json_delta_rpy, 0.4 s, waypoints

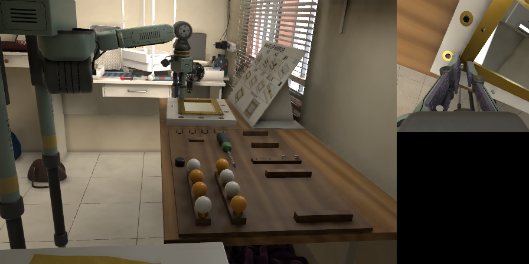R 518 459 57, 0 0 -100, 49 -87 0, 12. Base. Camera 493 -881 366, 7 94 -33, 100 -6 5

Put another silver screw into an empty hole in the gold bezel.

{"arm": {"position": {"x": 0.2, "y": 1.3, "z": -2.4}, "rotation": {"roll": 0.0, "pitch": -0.1, "yaw": 52.1}}, "base": {"forward": -0.6, "left": 0.0, "turn_left": 0.0}}
